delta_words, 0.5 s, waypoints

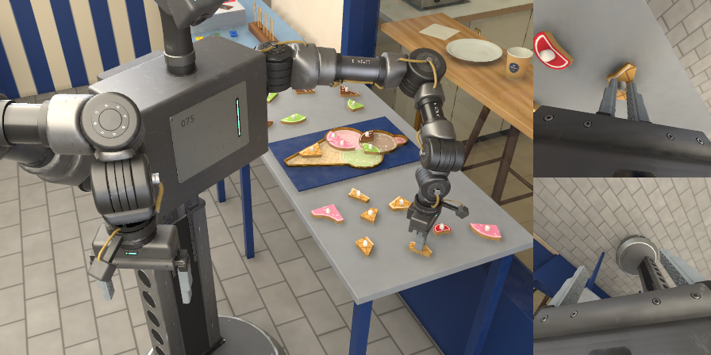R -199 660 584, 0 100 0, -100 0 7, 110. L 382 1068 1100, 0 100 0, -55 0 -84, 16. Base. Camera 1945, -2 61 80, 100 3 0

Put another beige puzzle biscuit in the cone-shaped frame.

R right 0 L up 18 away 2 close 4 B500500500
